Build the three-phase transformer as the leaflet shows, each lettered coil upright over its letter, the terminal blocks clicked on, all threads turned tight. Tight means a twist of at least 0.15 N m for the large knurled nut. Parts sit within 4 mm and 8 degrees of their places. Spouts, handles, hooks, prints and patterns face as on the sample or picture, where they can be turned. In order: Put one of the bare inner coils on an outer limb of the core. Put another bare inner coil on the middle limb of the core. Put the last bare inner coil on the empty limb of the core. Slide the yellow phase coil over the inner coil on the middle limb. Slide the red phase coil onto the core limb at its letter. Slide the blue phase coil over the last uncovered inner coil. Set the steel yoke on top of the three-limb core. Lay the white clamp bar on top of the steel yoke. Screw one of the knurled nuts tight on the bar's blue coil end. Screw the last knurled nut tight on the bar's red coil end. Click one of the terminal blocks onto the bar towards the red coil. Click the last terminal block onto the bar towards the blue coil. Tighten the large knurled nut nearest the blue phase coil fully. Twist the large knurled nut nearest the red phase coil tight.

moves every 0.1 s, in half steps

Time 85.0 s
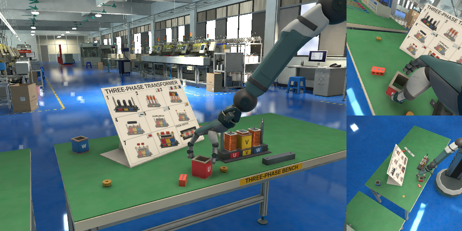C514 R522592470483595476419500559069t515505625i521590626m504588626e611475455

R500512500t500504500i501497500m500495500
R500504500500500500500t500504500i500497500m500495500
Rt500504500i500496500m500495500
Rt500504500i500496500m500495500
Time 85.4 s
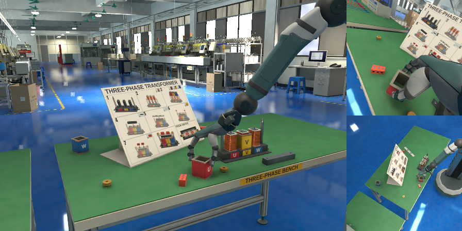C514 R522593470482595476419499559060t515509625i521586626m504582626e611476455

Rt500504500i500496500m500494500
Rt500504500i500496500m500494500
Rt500499500i500496500m500499500
Ri500495500
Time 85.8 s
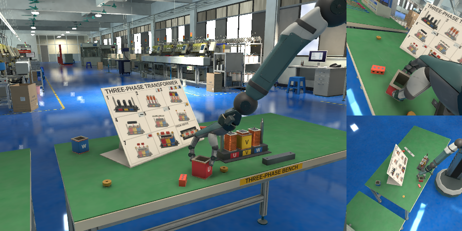C514 R522593470482595476419499559054t515510625i521581626m504578626e611476455

Ri500495500m500500499
Ri500495500
Rt500503500i500498500m500498500
Rt501511499i500494499m500495499
Rt501519498i500490498m500493499
Rt501521497i499488497m500493498
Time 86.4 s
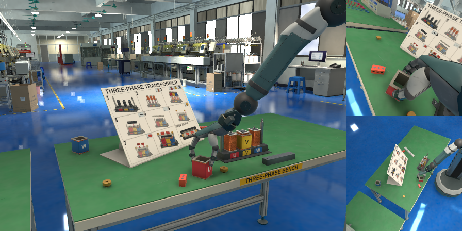C514 R522593470482595476419499559050t515512624i521576625m504577625e611476455

Rt501522497i499486497m500491498
hold
hold
R502484500
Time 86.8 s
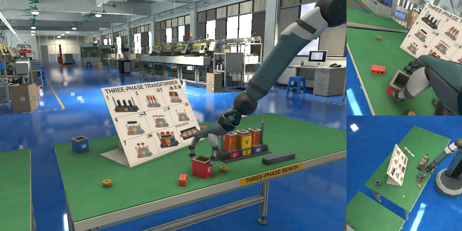C514 R522593470482595476419499559050t515512624i521576625m504576625e611476455

R502466500
R507440504501500504500
R516420510502502509500
R527406517504504516500
